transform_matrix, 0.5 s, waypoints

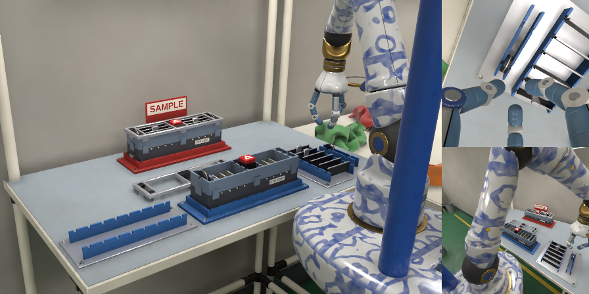R 430 -233 117, 0 1 -100, 2 100 1, 28, tips 0 -22 147, 19 11 147, -19 11 146. Base. Camera -449 839 563, 73 -57 -37, -61 -79 2
matrix: -1.000 0.016 0.002 0.430 0.016 1.000 0.009 -0.233 -0.002 0.009 -1.000 0.117; gripper: 0.028; thumb: 0.000 -0.022 0.147; index: 0.019 0.011 0.147; middle: -0.019 0.011 0.146
base: 0.000 0.000 0.000

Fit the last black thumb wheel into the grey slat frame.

matrix: -1.000 0.015 0.007 0.431 0.015 1.000 -0.002 -0.242 -0.007 -0.002 -1.000 0.046; gripper: 0.029; index: 0.019 0.010 0.147
